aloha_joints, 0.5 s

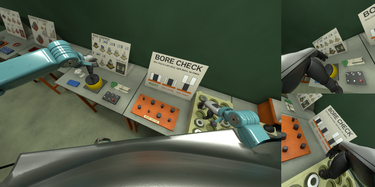R joints -37 28 22 122 34 -54 2, 270 -407 1041, 0 1 -100, 100 -6 0, 52, tips 15 15 124, 21 81 126, 4 82 125. L joints 70 47 -78 107 43 -72 64, 509 206 1208, 0 0 -100, -100 0 0, 96, tips 15 12 123, 21 -106 124, 4 -106 125. Torso joints 579. Base. Camera 83 -8 1622, 53 -6 -85, -11 -99 0
[1.223, 0.828, -1.369, 1.875, 0.757, -1.259, 1.110, 1.00, 0.015, 0.012, 0.123, 0.021, -0.106, 0.124, 0.004, -0.106, 0.125, -0.641, 0.491, 0.381, 2.125, 0.597, -0.936, 0.033, 0.54, 0.015, 0.015, 0.124, 0.021, 0.081, 0.126, 0.004, 0.082, 0.125, 0.579, 0.000, 0.000, 0.000]

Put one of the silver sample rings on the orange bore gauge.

[1.223, 0.827, -1.370, 1.877, 0.754, -1.261, 1.113, 1.00, 0.015, 0.012, 0.123, 0.021, -0.106, 0.124, 0.004, -0.106, 0.125, -0.670, 0.473, 0.315, 1.860, 0.654, -0.655, -0.113, 0.59, 0.015, 0.011, 0.125, 0.021, 0.082, 0.125, 0.004, 0.082, 0.125, 0.579, 0.000, 0.000, 0.000]
